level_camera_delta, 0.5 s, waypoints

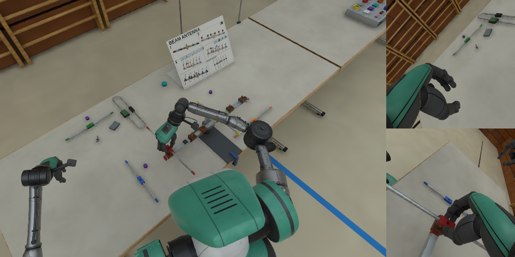R -126 1006 625, 0 100 -1, -74 0 -67, 13, tips 15 33 124, 23 61 125, 6 61 125, -10 43 56, -22 42 51. L -522 919 449, 1 100 1, 46 0 -89, 28, tips 15 -25 124, 24 -68 126, 6 -69 125, -10 -41 66, -21 -39 60. Base. Camera 1157, -1 81 59, 100 2 0

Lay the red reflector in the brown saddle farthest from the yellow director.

R500510500500500500488t501518494i499489496m499491496r500500500l500500500 L500500500t500501500i500500500m500499500r500500500l500500500 B500500500
